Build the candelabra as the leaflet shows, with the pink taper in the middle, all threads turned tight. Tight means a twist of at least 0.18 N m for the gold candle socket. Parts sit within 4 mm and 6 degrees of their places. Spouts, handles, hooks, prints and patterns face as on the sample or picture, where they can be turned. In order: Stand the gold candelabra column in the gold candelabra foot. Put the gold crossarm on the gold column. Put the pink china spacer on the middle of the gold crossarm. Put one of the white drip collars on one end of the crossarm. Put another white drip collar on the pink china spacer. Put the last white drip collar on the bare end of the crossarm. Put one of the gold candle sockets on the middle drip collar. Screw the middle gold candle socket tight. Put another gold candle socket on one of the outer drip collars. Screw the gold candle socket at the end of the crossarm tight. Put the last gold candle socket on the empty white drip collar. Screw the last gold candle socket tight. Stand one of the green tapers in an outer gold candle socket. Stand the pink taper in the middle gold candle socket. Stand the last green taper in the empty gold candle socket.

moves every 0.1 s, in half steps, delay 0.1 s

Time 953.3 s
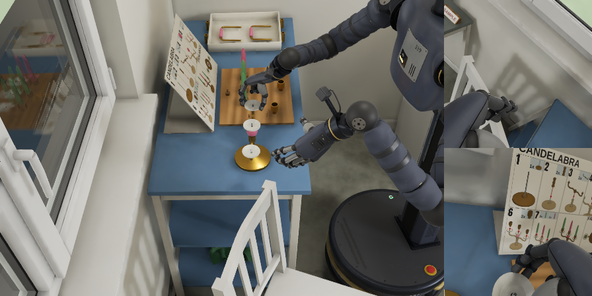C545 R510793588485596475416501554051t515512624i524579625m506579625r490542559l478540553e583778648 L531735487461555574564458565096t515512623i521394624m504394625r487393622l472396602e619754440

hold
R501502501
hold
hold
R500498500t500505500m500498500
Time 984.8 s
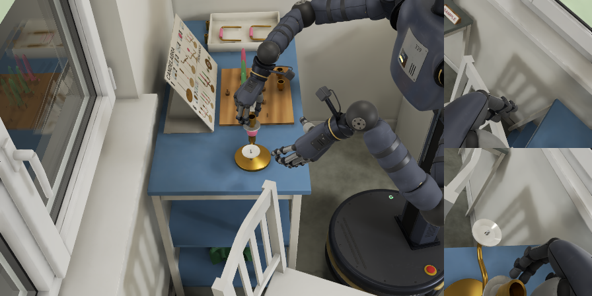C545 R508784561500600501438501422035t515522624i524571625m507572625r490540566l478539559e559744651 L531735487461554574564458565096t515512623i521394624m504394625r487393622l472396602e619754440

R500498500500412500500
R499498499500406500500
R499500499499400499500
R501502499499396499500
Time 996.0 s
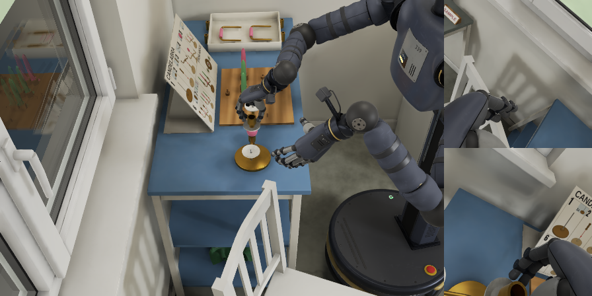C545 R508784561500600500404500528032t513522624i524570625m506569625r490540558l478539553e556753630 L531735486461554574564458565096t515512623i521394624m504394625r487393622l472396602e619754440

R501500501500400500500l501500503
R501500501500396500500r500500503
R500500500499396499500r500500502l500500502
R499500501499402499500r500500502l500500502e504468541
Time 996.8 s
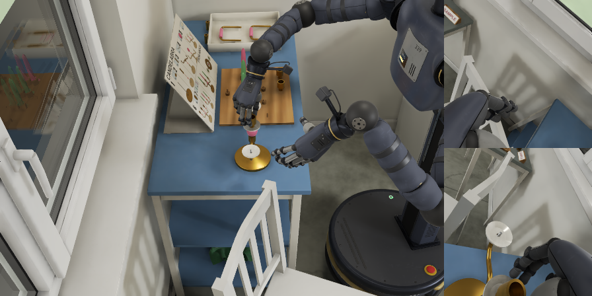C545 R508784561500600501457501410036t514521624i524572625m506572625r490540565l478539559e558744650 L531735487461555574564458565096t515512623i521394624m504394625r487393622l472396602e619754440

R499500499500404500500r500500501
R500500497500404500500t501505500i500496500m500495500
R501500499500412500500
R501498499500436500500i500496500m500495500
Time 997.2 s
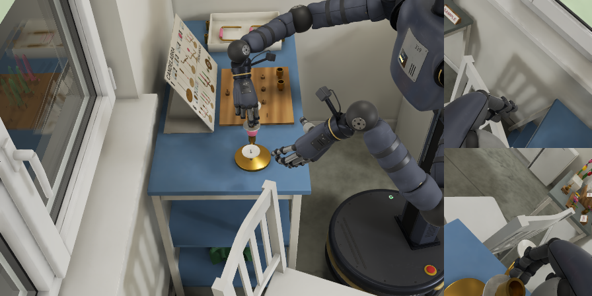C545 R508784561500600501525501403034t515522624i524571625m506571625r490540566l478539560e554743639 L531735487461555574564458565096t515512623i521394624m504394625r487393622l472396602e619754440

R501498501500470500500t500504500i500496500m500495500
R501500501500506500500t500499500i500496500m500495500
R500500503500540500500i500501500m500495500e511504545
R500500503500570500500t500504499i500499500m500499499
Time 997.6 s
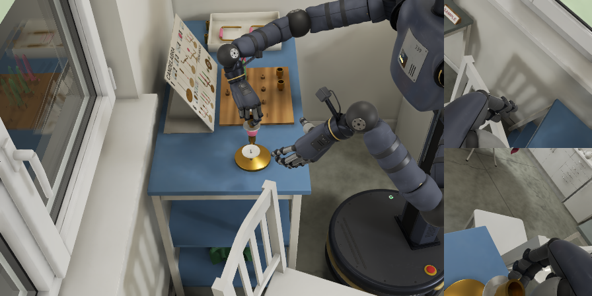C545 R508784561500600500549500413025t515525625i524567625m506565626r490540566l478539560e552741632 L531735486461554574564458565096t515512623i521394624m504394625r487393622l472396602e619754440

R500500503501590501500t501509498i499497499m500497498r500500498l501500498
R500500503499598501500t501513497i499494498m500495497r500500497
R500500500499596501500m500494498l501500497
R500500500499594501500t502510498i499494499r500500497e519508536
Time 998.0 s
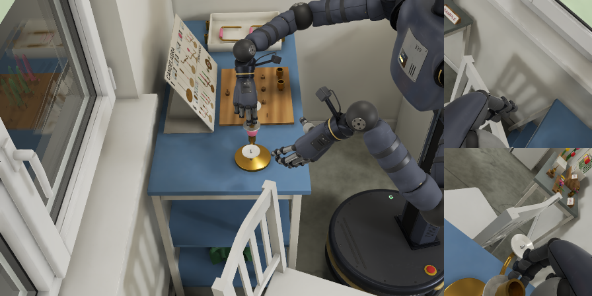C545 R508784561500600501490501400023t514527624i524567625m506564625r490540565l479539558e556743646 L531735487461555574564458565096t515512623i521394624m504394625r487393622l472396602e619754440

R501498499499592501500r500500497l501500498
R501498499497592500500r500500497l500500498
R501500499499596499500r500500497l500500498
R500500497500602500500
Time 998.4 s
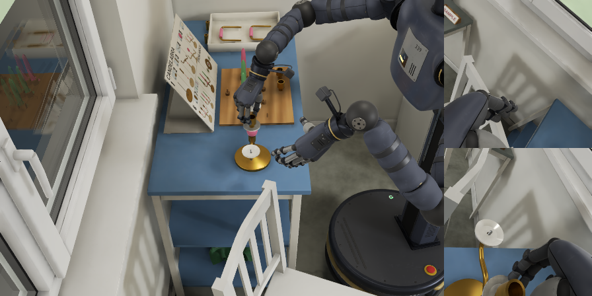C545 R508784561500600500429501430023t514527624i524566625m507564625r491540561l479540555e559745651 L531735487461555574564458565096t515512623i521394624m504394625r487393622l472396602e619754440

R500500497500604500500t503511498r500500497l500501498
R500500497500604500500t503509498i500497499m500496498l500500498
R500500497501596501500t501504499i500499499m500499499r500501500l501500500e481512416
R500498497503584500500t501500500i500501500m500501500r500500502l500500501
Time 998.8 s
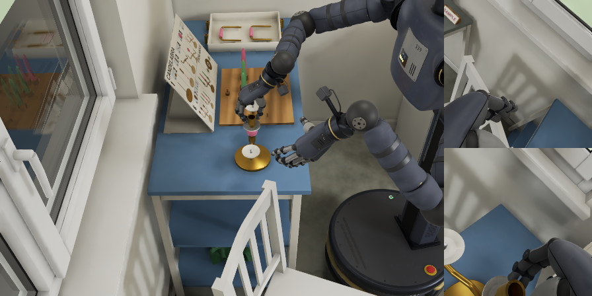C545 R508784562501600499401501488023t514526624i524565625m507563625r491540559l479540553e557750639 L532735487461555574564458565096t515512623i521394624m504394625r487393622l472396602e619754440

R500498497501552499500t501498500i500503500m500502500
Rt502498500i500504500m500503500l500500501
Rt501497500i500505500m500504500
Rt501497500i500504500m500507500r500500502l500500502
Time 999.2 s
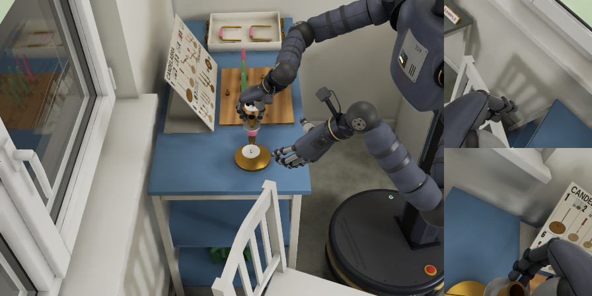C545 R508784561500600499407500537028t513524624i524568625m507566625r491540560l479540554e555751628 L531735486461554574564458565096t515512623i521394624m504394625r487393622l472396602e619754440

Rt501498500m500505500r499501504l500500503
Rt501500500
R501500499500488500500r500501503
R500500500500464500500r500500502l500500502
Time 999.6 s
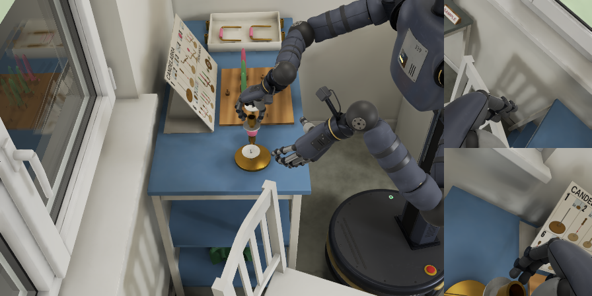C545 R508784561500600500407500537036t514521624i524572625m507572625r490540563l478540557e555751628 L531735487461555574564458565096t515512623i521394624m504394625r487393622l472396602e619754440

R500500503500450500500r500500502
R500500503500454500500
R500500500500454500500t500505500i500496500m500495500l501499501
R500500497500440500500e509484550
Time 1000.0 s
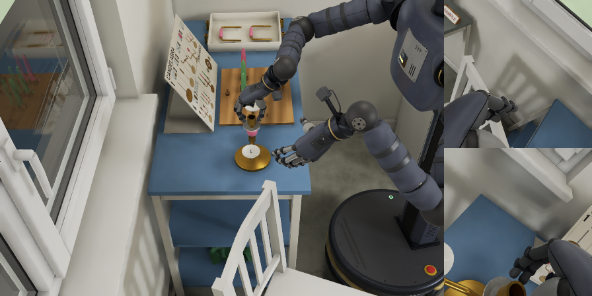C545 R508784561501600500401500511035t515522624i524572625m507572625r490541565l478540559e556750636 L531735487461555574564458565096t515512623i521394624m504394625r487393622l472396602e619754440

R500498500499442501500i500496500m500495500
R500498503499468501500t500499500i500496500m500495500
Ri500496500m500495500
Ri500496500m500498500
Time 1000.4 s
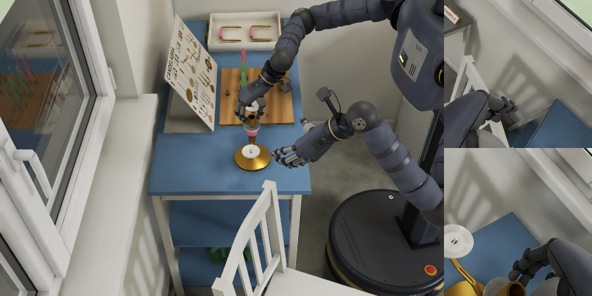C545 R509784561500600500404500472027t515524625i524567625m507566625r490540566l479539560e557748644 L532735487461554574564458565096t515512623i521394624m504394625r487393622l472396602e619754440

Ri500498500m500501500
Rt501511498i499497499m499495498r500500499l500500499
R501500501500508500500t502523494i499492498m499490496r500500497l500500498
R500500500500524500500t503527492i498489497m499487495l501500497
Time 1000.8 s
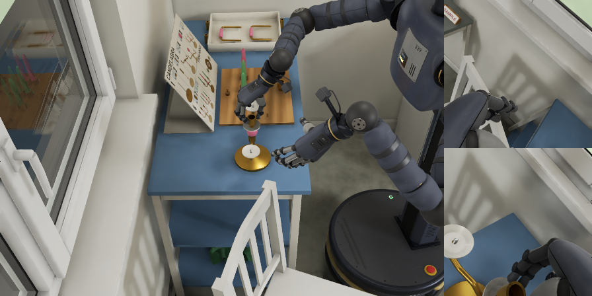C545 R508784561500600500404500472025t515524624i524564625m506565625r490540566l479539559e557748644 L531735487461554574564458565096t515512623i521394624m504394625r487393622l472396602e619754440

R500500500500538500500t502524492i498489496r500500497
R499500499500548500500t502520494i498490497m500489496r500500497l501501497
R499500499500554500500r500500497
R500500500500556500500t504522494r500500497l500500498e490504451
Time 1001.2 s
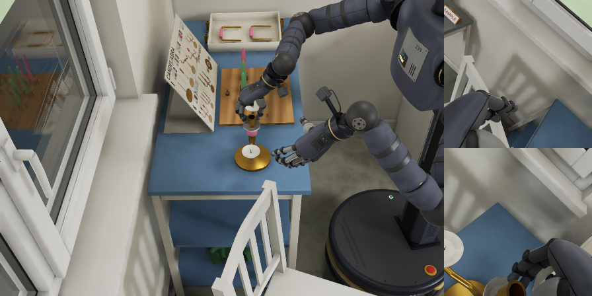C545 R508784561500600500400500497022t514526624i524563625m506564625r490540562l479539556e556750639 L531735487461555574564458565096t515512623i521394624m504394625r487393622l472396602e619754440

R500500500500552500500t505525492i498489496m499487495r500500497l500500498
R500500500501546499500t505528491i498487496m499486494l500500498
R500500500500534500500t505529489i498487495m499485493r500501498l500501498
R500500500500518500500r500501498
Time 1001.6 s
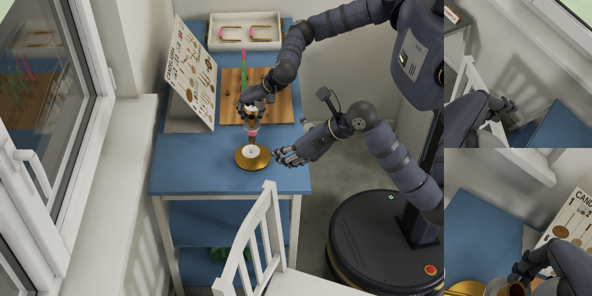C545 R508784561500600500406500535022t513526624i524563625m506564625r490540559l479540553e555751629 L531735487461555574564458565096t515512623i521394624m504394625r487393622l472396602e619754440

Rt507529489l500501499
hold
Rt507529490r499501499l500501499
R500500500500496500500t503516496i499493498m500492497r500501500
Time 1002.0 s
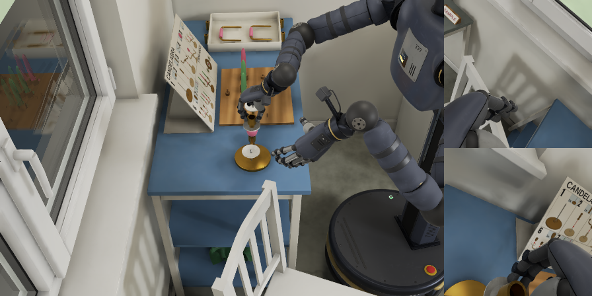C545 R508784561500600500409500542021t513527624i524563625m505563625r491541557l479541552e555751626 L531735487461555574564458565096t515512623i521394624m504394625r487393622l472396602e619754440

R500500500500492500500t500502500i500499500m500499500r500500501l500499500
R500500500500492500500t499499500i500501500m500501500r500499501l500499501
R500500500500494500500t500498500i500503500m500503500
Rt500497500i500504500m500504500
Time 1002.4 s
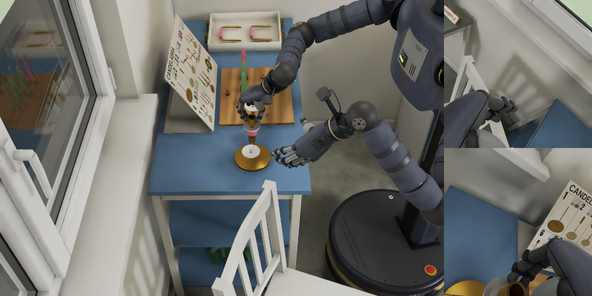C545 R508784561500600500408500538025t513525624i524564625m505565626r490541557l478541552e555751627 L531735487461555574564458565096t515512623i521394624m504394625r487393622l472396602e619754440

Rt500494500i500507500m500508500r500500501l501500501
Rt501494500i500507500m500508500r500499504l501499504
Rt502497500i500506500m501505500l500499503
Rr500498503
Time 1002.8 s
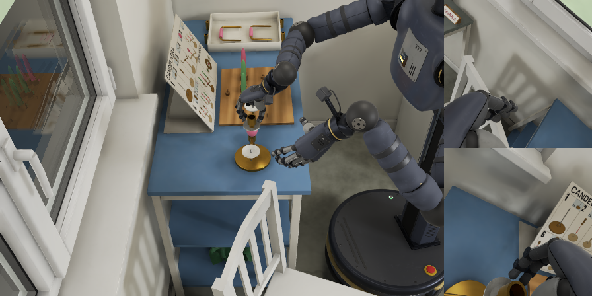C545 R508784561500600500407500537037t513519624i524571625m505572625r490540559l479540553e555751628 L531735487461555574564458565096t515512623i521394624m504394625r487393622l472396602e619754440

R500500500500488500500t501503500i499499500m501498500r500500502l500500502
R500500500500462500500r500500502
R501500501500450500500m500499500r500500502
R500498503500456500500r500500502l500500502e504488544
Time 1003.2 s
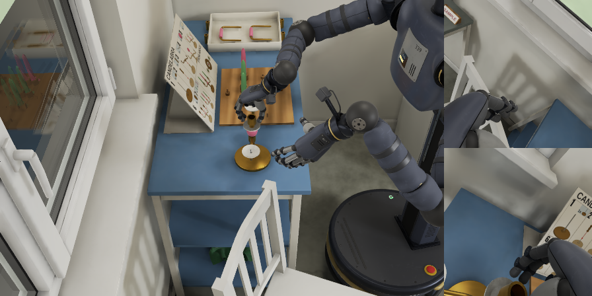C545 R508784561500600500403500525037t515521624i524572625m506572625r490539563l478539556e555751631 L531735486461554574564458565096t515512623i521394624m504394625r487393622l472396602e619754440

R500498500500454500500t500505500i500496500m500495500r500501503l501500503
R500500500500440500500
R500502500500442500500t500505500i500496500m500495500
R499500501497468500500t500499500i500496500m500494500
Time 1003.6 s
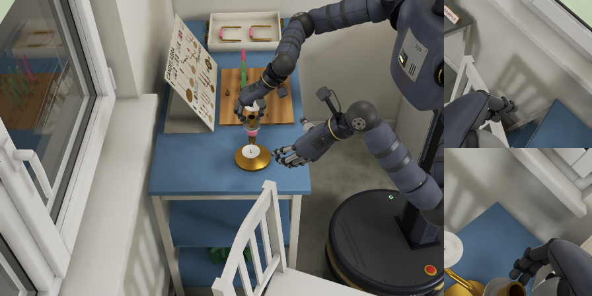C545 R508784561500600501401500486030t515524624i523569625m506569626r490540566l479539559e557748641 L531735487461554574564458565096t515512623i521394624m504394625r487393622l472396602e619754440

R499498501m500495500
Ri500496501m500494500
R500500500i500496501m500500499
Ri500495500
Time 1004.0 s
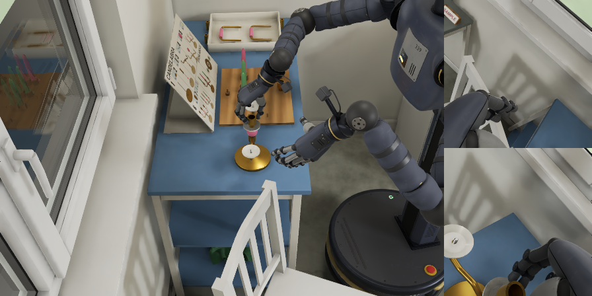C545 R508784561500600500404500472027t515523625i523565625m507564626r490540566l479539560e558748644 L531735487461555574564458565096t515512623i521394624m504394625r487393622l472396602e619754440

R501500501500508500500i500495500
R501500501500524500500t501512498i499493498m500493498r500500499l500500499
R503500500500538500500t502523494i498488495m499488496r500500497l500500497
R501500499501548499500t503531489i497484493m499484494e489504461
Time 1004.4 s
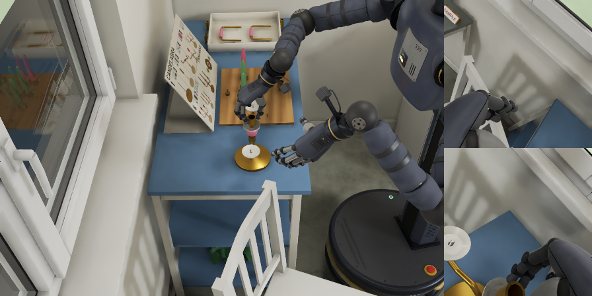C545 R508784561500600499402500480024t515524624i524563627m507564625r490540566l479539559e557749643 L531735487461555574564458565096t515512623i521394624m504394625r487393622l472396602e619754440

R501500501501554499500r500500497l501500497
R501500501500556500500t506528490r500500497l501500498
R501500501500552500500t507528490m499484493l500500498
R501500501500546500500r500500497l500500498
